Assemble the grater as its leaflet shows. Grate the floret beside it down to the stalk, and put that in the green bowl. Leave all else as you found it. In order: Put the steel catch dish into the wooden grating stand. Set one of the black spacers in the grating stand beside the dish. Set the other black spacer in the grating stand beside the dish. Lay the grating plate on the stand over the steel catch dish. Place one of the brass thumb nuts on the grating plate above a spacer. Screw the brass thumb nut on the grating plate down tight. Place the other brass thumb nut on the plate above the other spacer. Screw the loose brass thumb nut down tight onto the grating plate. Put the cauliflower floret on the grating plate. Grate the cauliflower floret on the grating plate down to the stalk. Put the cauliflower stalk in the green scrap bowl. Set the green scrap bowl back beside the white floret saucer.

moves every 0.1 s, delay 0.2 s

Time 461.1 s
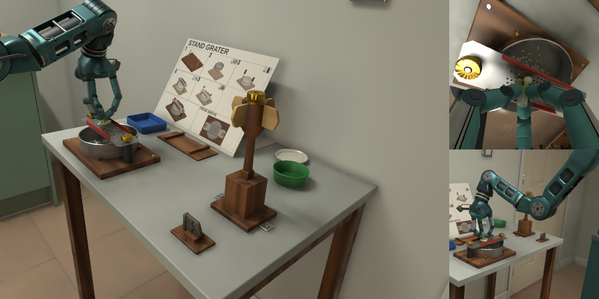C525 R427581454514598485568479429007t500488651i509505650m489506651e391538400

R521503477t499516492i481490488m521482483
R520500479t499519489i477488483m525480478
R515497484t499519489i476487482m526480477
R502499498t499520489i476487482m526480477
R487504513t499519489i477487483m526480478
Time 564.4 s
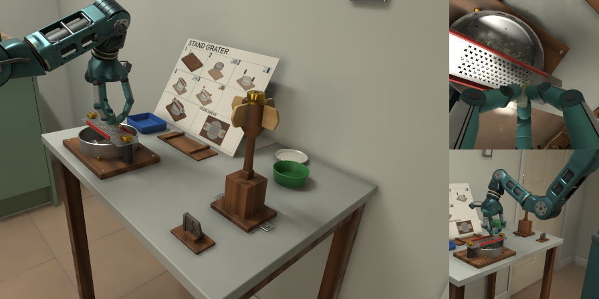C525 R437580444514598486568480429007t500487651i509505650m489506651e395538396

R476497525t499517490i487486490m516483487
R479496522t499519489i486486489m517482486
R493499508t499515491i490488492m513485489
R506506494i490488493m513485490
R515507483i490488492m513485490
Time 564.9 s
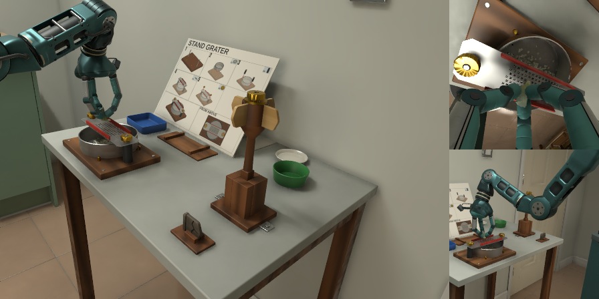C525 R426580455515598485568479429007t500487652i509505650m490506651e391538401

R519503480i490488492m513485490
R520503478t500517491i485486488m517483486
R521502478t500519489i481483484m521481482
R519497480t500518490i484485487m518482485
R514495485t500520488i482484484m521481482
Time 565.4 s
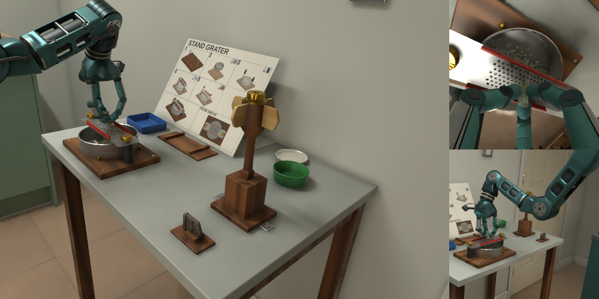C525 R433581448514598486568480429007t500488651i509505650m489506651e394538397

R501496500t500516492i487487490m516484488
R487503513i487487490m516484488
R478505523i487487490m516483488
R476502525i487487490m516483488
R477497525i488487491m515484489
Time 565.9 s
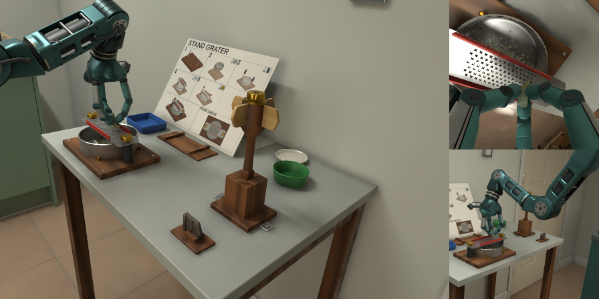C525 R435580445514598485568480429007t500487651i509505650m489506651e395538396

R479495522t500517489i487486489m516483487
R487494514t500514492i490488492m513485490
Rt500512494i491489493m512486491
Rt500514493i491489493m512485491
R501500500i491489492m512485490
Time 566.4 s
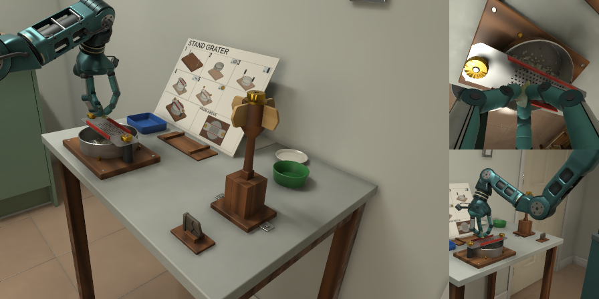C525 R425579456515598485568479429007t500487651i509505650m489506651e391537402

Ri491489493m512486490
Ri491489493m512486490
R500499500i491489493m511486491
R500497500i491489493m511486491
R500495499i491489493m511486491
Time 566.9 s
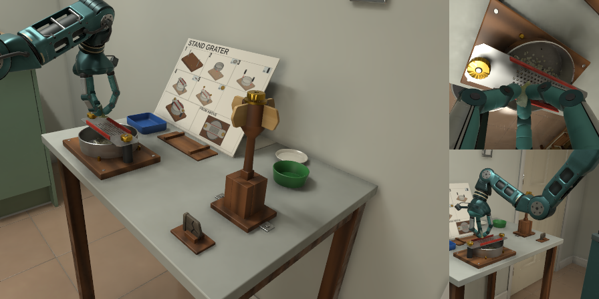C525 R425579457514598485568479429008t500487652i509505650m489506651e391537402

R500493500i491489493m511486491
R500491500i491489493m511486491
R500490500i491489493m511486491
R500491500i491489493m511486491
R500492500i491489493m511486491
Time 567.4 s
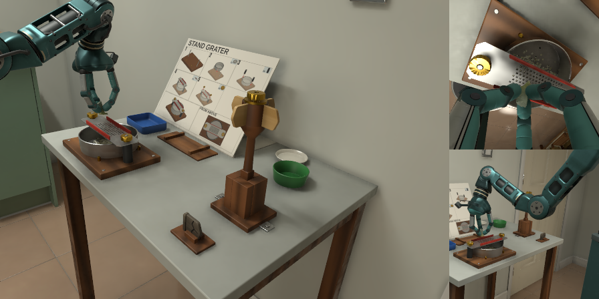C525 R425576456514598485568479429008t500487652i509505650m489506651e391537402

R500494500i491489493m511486491
Ri491489493m511486491
Ri491489493m511486491
Ri491489493m511486491
Ri491489493m511486491
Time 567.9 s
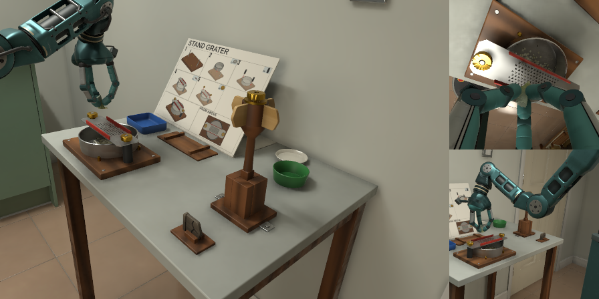C525 R425573457514598485568479429008t500487652i509505650m489506651e392536403

Ri491489493m511486491 B501500500
Ri491489493m511486491 B508500500
Ri491489493m511486491 B520500500
Ri491489493m511486491 B536500500
R504502501i491489493m511486491 B549500500
Ri491489493m511486491 B558500500
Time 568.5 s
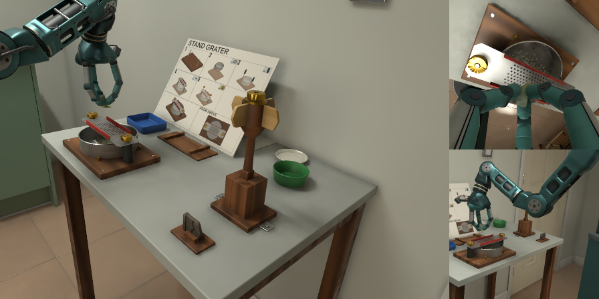C525 R429572458515598485567479429008t500487652i509505650m489506651e395536404

Ri491489493m511486491 B562500500
Ri491489493m511486491 B563500499
Ri491489493m511486491 B559500499
Ri491489493m511486491 B551500499
Ri491489493m511486491 B540500500
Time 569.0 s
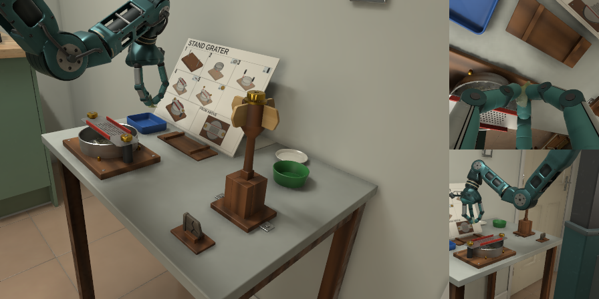C525 R458573468514598485567479429008t500487652i509505650m489506651e422536413

Ri491489493m511486491 B526500500
Ri491489493m511486491
Ri491489493m511486491
Ri491489493m511486491
Ri491489493m511486491
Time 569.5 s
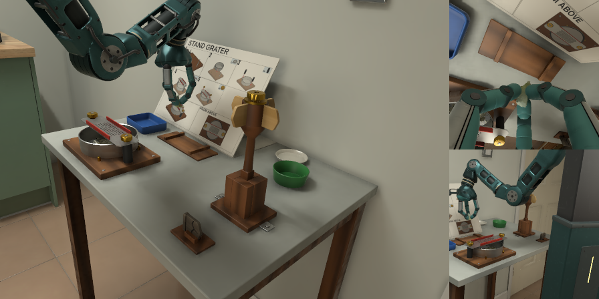C525 R473573473514598485568480429008t500487652i509505650m489506651e439536419

Ri491489493m511486491
Ri491489493m511486491
Ri491489493m511486491
Ri491489493m511486491
Ri491489493m511486491
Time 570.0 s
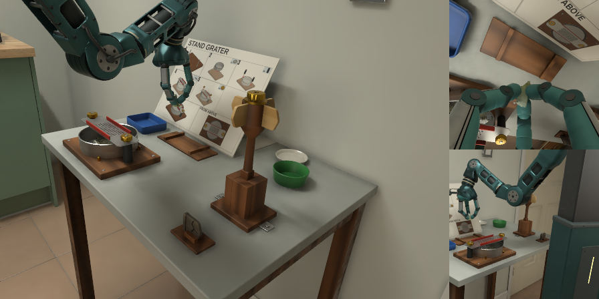C525 R472573472514598485567479429008t500487652i509505650m489506651e439536419

Ri491489493m511486491
Ri491489493m511486491
R504500499500500499500i491489493m511486491
R509498497499499497500i491489493m511487491
R517495494499498494500i491489493m511487491
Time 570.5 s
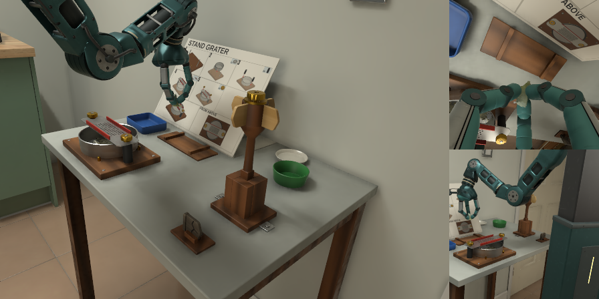C525 R472573472514598485567479429008t500487652i509505650m489506651e439536419

R527493491498498492500i491489493m511486491
R540490488497497488500i491489493m512486491
R551488485496496484500i491489493m512486491
R557485482495494482500i491489493m512486491
R560483479494493481500i491489493m512486491
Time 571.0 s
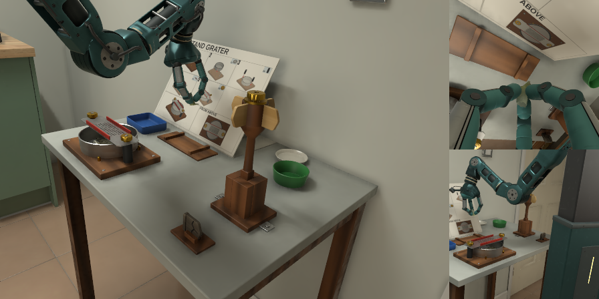C525 R489569467532593482566465433008t500487652i509505650m489506651e443534419

R561480478493491481500t500515491i489487491m514485489
R560480476491490481500t500517490i486486489m516484487
R559477475489487481500t500519488i484485487m518483485
R558476474487485482500i484484487m519482485
R556474475485482483500t500519488i483484486m520482484
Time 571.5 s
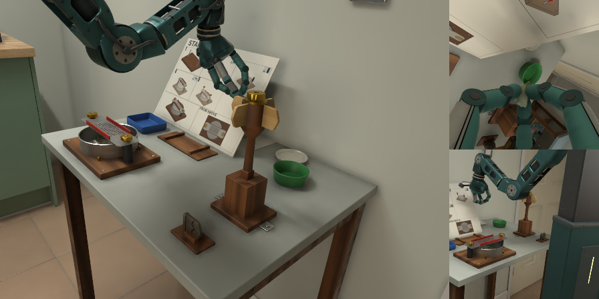C525 R518559457560577479560439448007t500487651i509505650m489506651e449531419

R554474475483480485500t500520488i482484485m520482483
R550476476480478487500i482483485m521481483
R547478477478476489500i481483484m522481482
R542483481476475491500i481483484m522481482
R537486484475474494500t500519488i481483484m521481482
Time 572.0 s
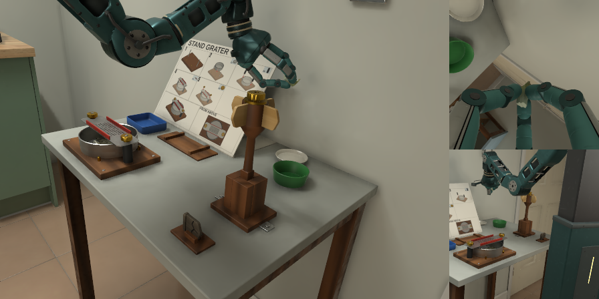C525 R548545444585550487550414495007t500488651i509505650m489506651e459527415

R530491488474473496500t500517490i484485487m519483485
R524496491474473499500t500516491i486486489m517484487
R519502493474472501500t500515492i489487491m514485489
R515506495475472502500t500516491i487486490m515484488
R510511497475471504500t500515492i489487491m514485489
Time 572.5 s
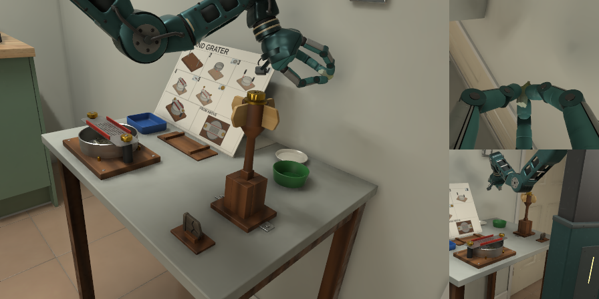C525 R563541438590544507536420548007t500487651i509505650m489506651e463525412

R505514498474471506500t500516491i487486490m515484488
R501518498474471507500i488486490m515484488
R498522498474470507500t500518489i485485488m518483486
R496525497474469508500t500520488i483484486m520482484
R492527496473468509500i482483485m521482483
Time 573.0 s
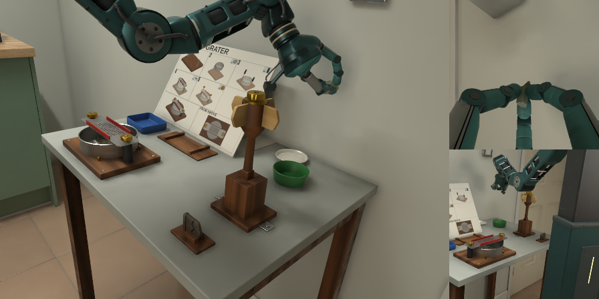C525 R566548437576559527505453588007t500487651i509505650m489506651e466524409

R490529494473467510500i482484485m521482483
R488531493473466510500i482484485m521482483
R486532492473465510500i482484485m521482483
R484532492474464510500i482484485m521482483
R483532491475463509500i482484485m521482483
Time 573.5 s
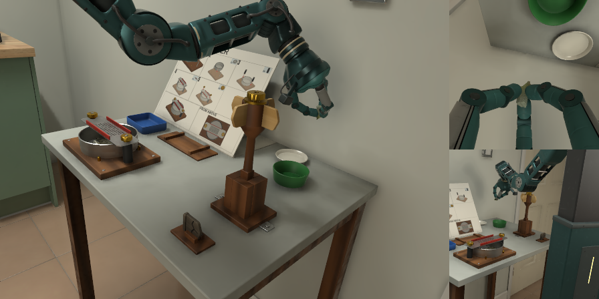C525 R561563435547583530455494589007t500487651i509505650m489506651e467524407

R484532491476464509500i482484485m521482483
R486528492479468508500i482484485m521482483
R488523494483472507500i482484485m521482483
R491517495488479505500t500517490i486485488m517484486
R494512497492486504500t500514493i490488492m513486490
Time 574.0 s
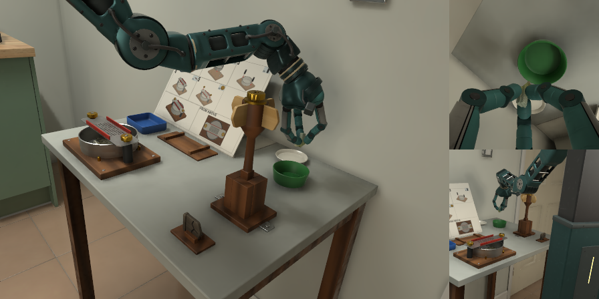C525 R553579430519597511412512545007t500487651i509505650m489506651e465526405

R497506498496492502500t500514492i489487492m513486490
Rt500515492i489487492m514485490
R499500500i489487491m514485490
Ri489487491m513486490
Rt500514492i490488492m513486490
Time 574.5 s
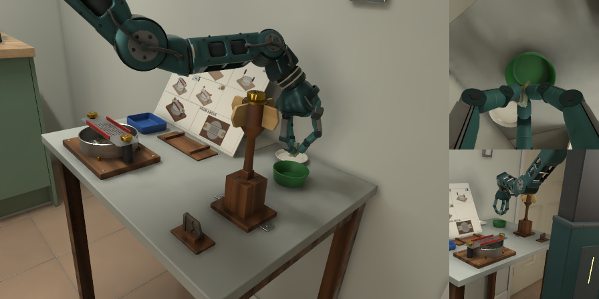C525 R550584429513599504404512527008t500487651i509505650m489506651e465527405

R500500500i490488492m513486490
R500501500i490488492m512486490
R499503501i490488492m512486490
R498507501i490488492m512486490
R498511502i490488492m512486491
R498514502i490488492m512486491
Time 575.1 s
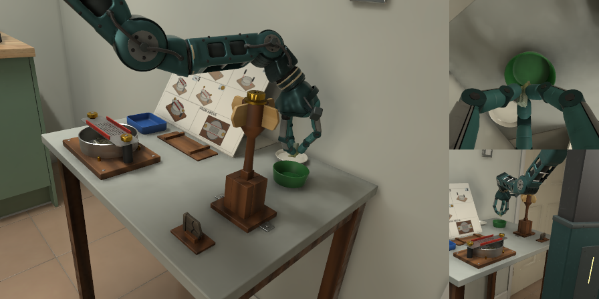C525 R550584429513599504404512527008t500487651i509505650m489506651e465527405

R499514501i490488492m513486491
R499514500i490488492m513486491
R500514500i490488492m513486490
R500514500i490488492m513486490
R500513500i490488492m512486490
